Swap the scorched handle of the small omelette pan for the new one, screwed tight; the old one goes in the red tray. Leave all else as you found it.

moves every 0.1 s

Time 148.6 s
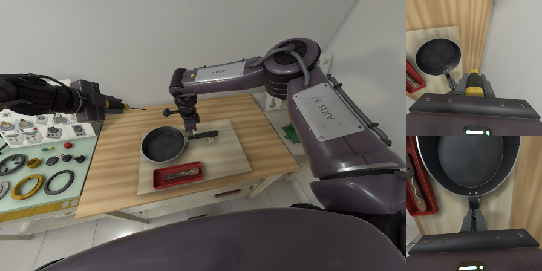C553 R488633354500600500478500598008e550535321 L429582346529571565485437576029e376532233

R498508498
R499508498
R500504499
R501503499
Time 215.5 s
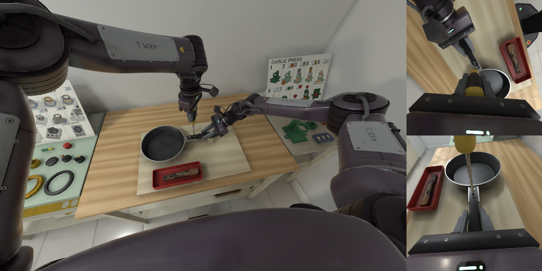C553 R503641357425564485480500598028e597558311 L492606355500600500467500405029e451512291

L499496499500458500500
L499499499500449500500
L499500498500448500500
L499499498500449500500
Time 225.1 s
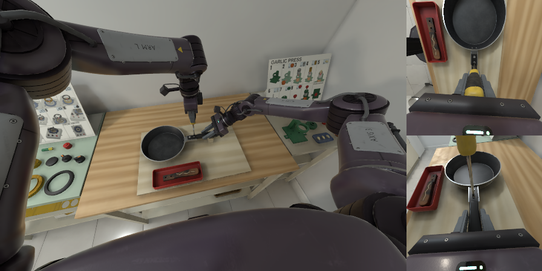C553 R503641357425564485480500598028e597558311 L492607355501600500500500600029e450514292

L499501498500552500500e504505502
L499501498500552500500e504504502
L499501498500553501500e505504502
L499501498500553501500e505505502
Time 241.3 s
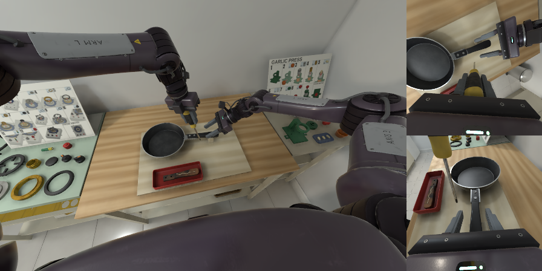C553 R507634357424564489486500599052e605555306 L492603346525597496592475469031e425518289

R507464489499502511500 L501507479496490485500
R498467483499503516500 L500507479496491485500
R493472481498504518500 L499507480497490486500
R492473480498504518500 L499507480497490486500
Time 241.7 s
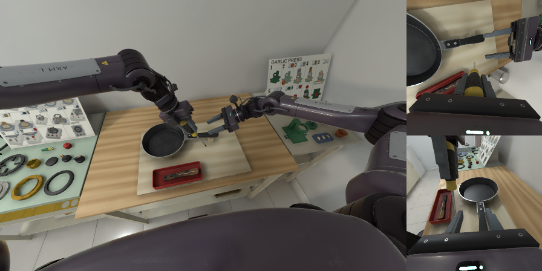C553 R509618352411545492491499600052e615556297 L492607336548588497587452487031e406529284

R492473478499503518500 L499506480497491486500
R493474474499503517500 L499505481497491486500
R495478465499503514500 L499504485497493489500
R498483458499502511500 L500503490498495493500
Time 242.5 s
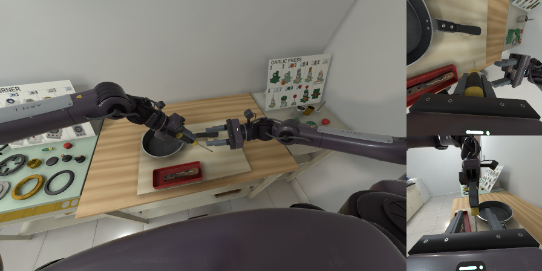C553 R507605329402518497497500600052e626557280 L492610328567574502574433503031e392541275

hold
hold
R490501498
R480503498
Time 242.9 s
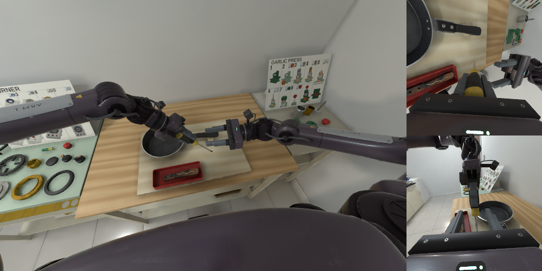C553 R505605328402518497497500600052e625558281 L492610328567574502574433503031e392541275

R473505498
R471505499e485508523
R474504498
R479503498
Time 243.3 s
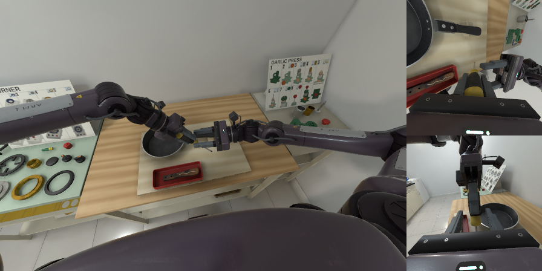C553 R493607328402517497496500600052e620561289 L493610328567574502574433503031e392541275

R485503498500500499500
R491501498
R496500499
hold
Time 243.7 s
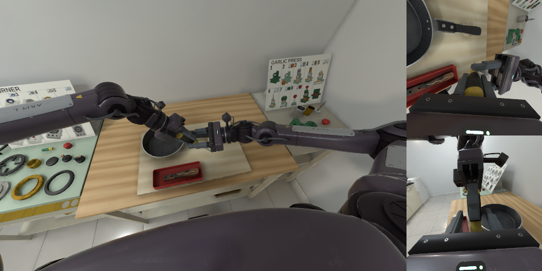C553 R489608328402518496496500600052e618563292 L493610328567574502574433503031e392541275

hold
R500499499500500500460
R500499499500500500460
R500499499500500500460
hold
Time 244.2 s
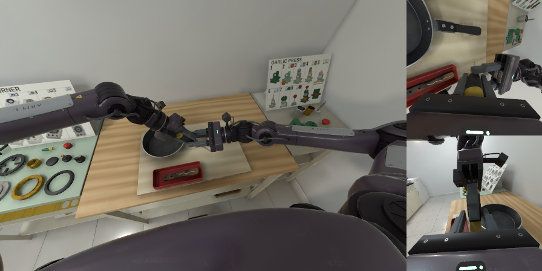C553 R489608328402518497496500600034e618563292 L493610328567574502574433503031e392541275

R499499498500500500461
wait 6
L500499499500500500522
hold
hold
hold
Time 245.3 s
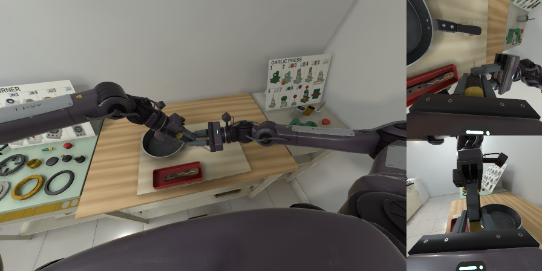C553 R489608328402518497497500600032e618563292 L492610328567574502574433503031e392541275

hold
R500500499
L500500499
hold
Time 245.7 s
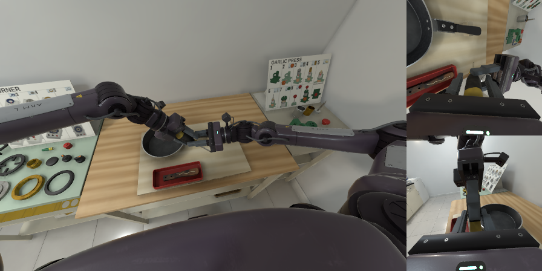C553 R489608328402518496496500600032e618563292 L493610328567574502574433503053e392541275

L495495498
L487486498
L479477498
L474471498e490485483
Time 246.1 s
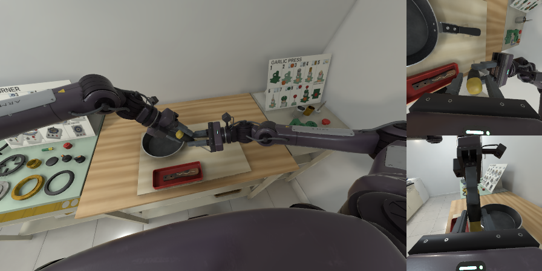C553 R489608328402518496496500600032e618563292 L487605328567574502574433503053e389539271

L469469498
L466472497
R504503505498503497500 L463476497
R512510517494509491500 L461479497
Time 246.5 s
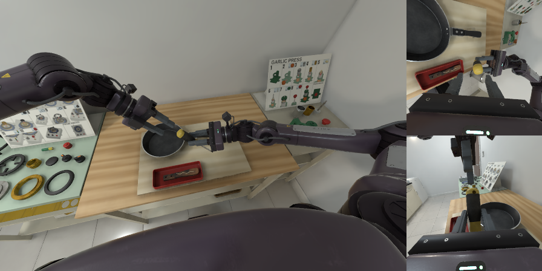C553 R490609330402522499500503600032e618563292 L471591327567574502574433503053e384534261

R521517529489515484500 L460481497
R528524537485520478500 L460482497
R533527542484524476500 L465484497
R535528543484525476500 L473488497
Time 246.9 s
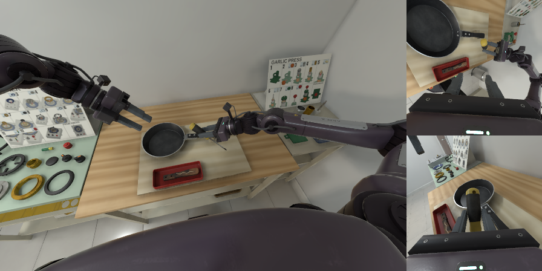C553 R503620347418554520535519592032e620559291 L455584326567574502574433503053e380532252

R536527543486527478500e490492515 L483493498
R536525543490530481500e487495517
R536524543494532483500e485499518 L500499499
R537524543497534485500e483503519
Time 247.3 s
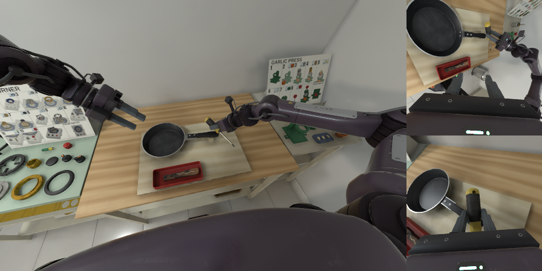C553 R519632367450576541576516563032e615557297 L452583326567574502574433503053e380531251

R536523541500534487500e479504521
R533522537500532488500e475506523
R526520528500525490500
R515519516500516493500
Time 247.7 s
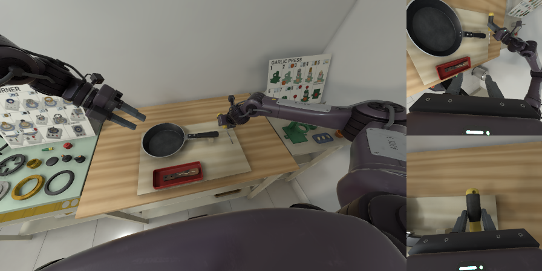C553 R532641381484582555597502525032e606559305 L452583326567574502574433503053e380531250

R508515506500508497500
R503507501
hold
hold
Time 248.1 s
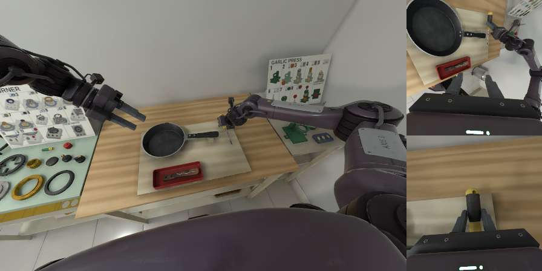C553 R533644383488582556598500521032e604561307 L452583326567574502574433503053e380531250

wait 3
L501500499
R501499499
hold
hold
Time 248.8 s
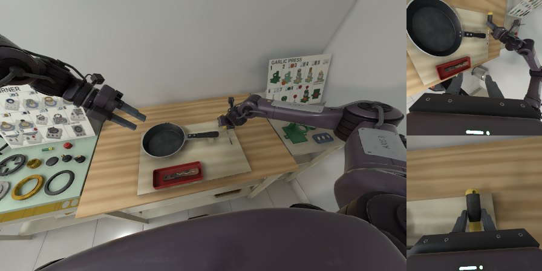C553 R533645383488582556598500521033e604561307 L452583326567574502574433503053e380532251

hold
R500507499
R500513499
R501513499
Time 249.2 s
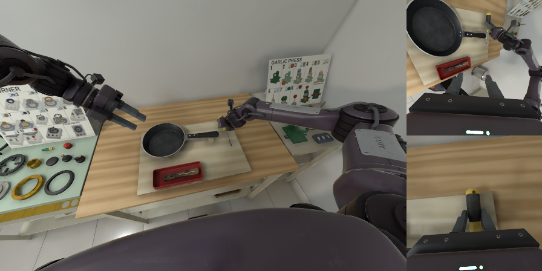C553 R533648383488582556598500521033e603562307 L452583326567574502574433503053e380532251

R501509499
R500507498
R500506498501500499518
R500503499
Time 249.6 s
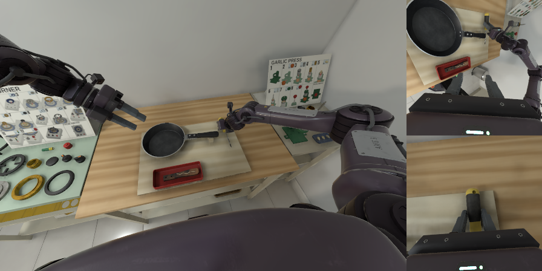C553 R533651383488582556598500521032e602564307 L452583326567574502574433503053e380532251

hold
hold
hold
hold
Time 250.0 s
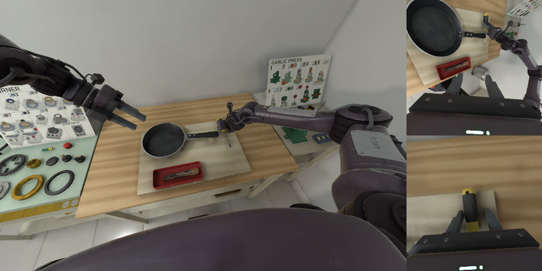C553 R533652383488582556598499521051e602564307 L452583326567574502574433503053e380531251

hold
hold
hold
R501487494
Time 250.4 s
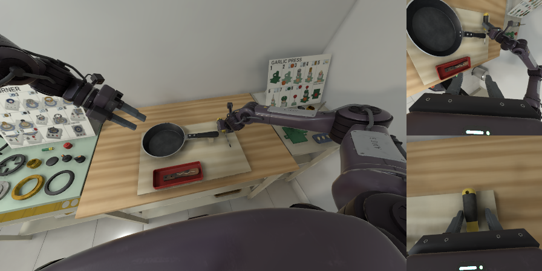C553 R533651382488582556598499521051e602564307 L452583326567574502574433503053e380532251

R502475489
R503466486
R504461484
R504457483
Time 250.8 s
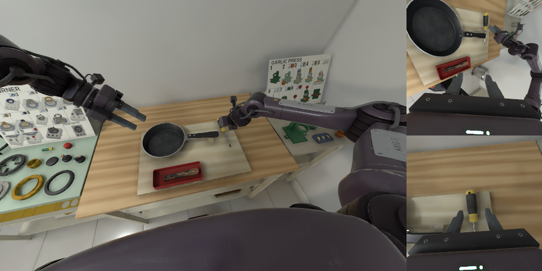C553 R534636376488582557598499521051e608559304 L452583326567574502574433503053e380532251

R503453484
R503451484e507481496
R503450483e504480496
R504451483e505483497
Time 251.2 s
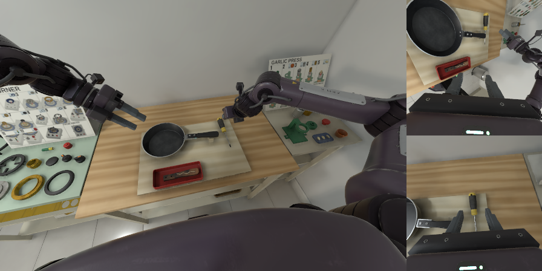C553 R536615369488581557598499521051e612551301 L452583326567574502574433503053e380532251

R504453484e503483498
R503463487
R501474491
R501486495
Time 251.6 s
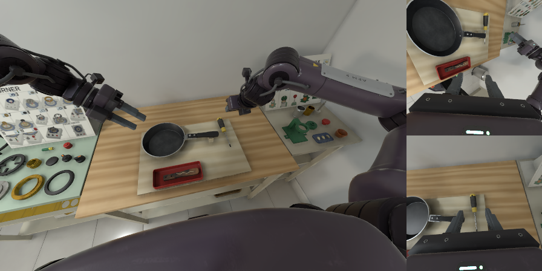C553 R537600365488581557598499521051e614546299 L452583326567574502574433503053e380531251

hold
R500499499
hold
hold
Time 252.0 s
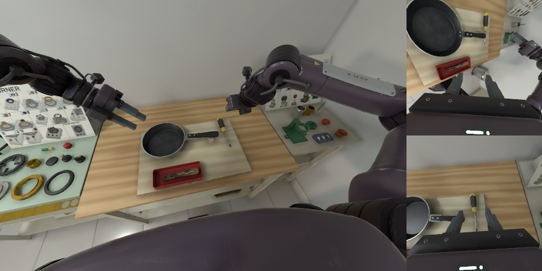C553 R537600364488582556598499521051e614545299 L452583326567574502574433503053e380531251

hold
hold
hold
hold
